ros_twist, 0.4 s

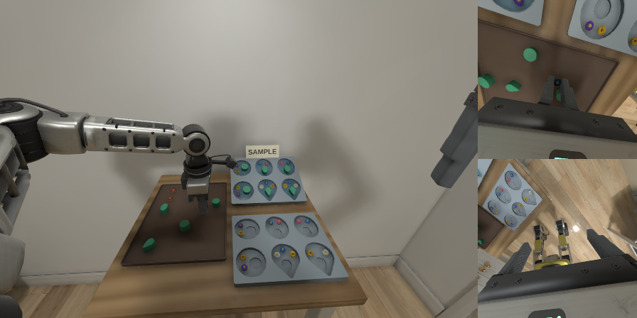R 344 -138 333, 0 0 -100, 0 -100 0, 110. L 417 299 61, 0 0 -100, -85 -52 -1, 14. Base. Camera 121 40 431, 78 39 -49, 44 -90 0

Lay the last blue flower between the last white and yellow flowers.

right_twist: {linear: {x: 0.000, y: 0.000, z: 0.000}, angular: {x: 0.00, y: 0.00, z: 0.00}}
right_gripper: {position: 0.110}
left_twist: {linear: {x: 0.029, y: -0.241, z: 0.015}, angular: {x: 0.00, y: 0.02, z: -0.02}}
left_gripper: {position: 0.013}
cmd_vel: {linear: {x: 0.000, y: 0.000}, angular: {z: 0.000}}
